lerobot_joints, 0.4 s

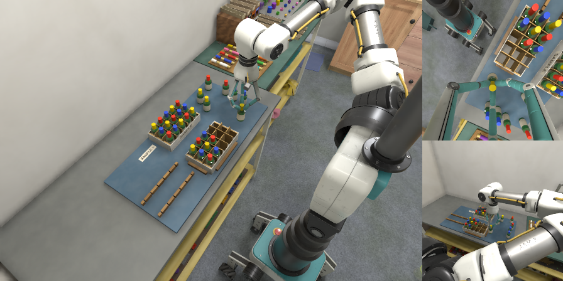R joints 134 48 -116 135 111 -77 73, 441 -157 972, 0 -1 -100, 100 9 0, 11, tips 0 -12 198, 11 6 198, -10 6 198. Torso joints 286. Base. Camera 106 448 1666, 38 -47 -80, -78 -62 0
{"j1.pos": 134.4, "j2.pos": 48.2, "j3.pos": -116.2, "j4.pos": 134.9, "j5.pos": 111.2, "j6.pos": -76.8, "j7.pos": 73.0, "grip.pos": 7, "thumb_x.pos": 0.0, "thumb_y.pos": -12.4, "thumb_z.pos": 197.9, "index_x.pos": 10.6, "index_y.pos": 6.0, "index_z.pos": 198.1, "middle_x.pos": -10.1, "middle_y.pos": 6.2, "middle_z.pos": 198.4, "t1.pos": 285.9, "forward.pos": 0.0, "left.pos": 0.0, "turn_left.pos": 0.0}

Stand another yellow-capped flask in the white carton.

{"j1.pos": 131.7, "j2.pos": 31.3, "j3.pos": -110.4, "j4.pos": 131.0, "j5.pos": 114.2, "j6.pos": -71.3, "j7.pos": 84.9, "grip.pos": 0, "thumb_x.pos": 0.0, "thumb_y.pos": 0.4, "thumb_z.pos": 193.4, "index_x.pos": -7.4, "index_y.pos": -4.3, "index_z.pos": 189.8, "middle_x.pos": 8.0, "middle_y.pos": -4.8, "middle_z.pos": 190.0, "t1.pos": 286.1, "forward.pos": 0.0, "left.pos": -0.2, "turn_left.pos": 0.0}
